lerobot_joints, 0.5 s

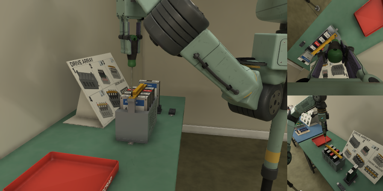R joints -51 119 54 98 52 114 154, 596 -63 331, 2 -3 -100, 65 76 -1, 31. Torso joints 608. Base. Camera 406 682 385, 19 -95 -27, -98 -20 1
{"j1.pos": -51.1, "j2.pos": 119.2, "j3.pos": 54.0, "j4.pos": 98.3, "j5.pos": 52.0, "j6.pos": 114.2, "j7.pos": 154.3, "grip.pos": 26, "t1.pos": 607.5, "forward.pos": 0.0, "left.pos": 0.0, "turn_left.pos": 0.0}

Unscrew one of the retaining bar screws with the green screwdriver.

{"j1.pos": -55.9, "j2.pos": 124.6, "j3.pos": 57.6, "j4.pos": 98.4, "j5.pos": 47.8, "j6.pos": 109.1, "j7.pos": 92.1, "grip.pos": 1, "t1.pos": 606.6, "forward.pos": 0.0, "left.pos": 0.0, "turn_left.pos": 0.0}
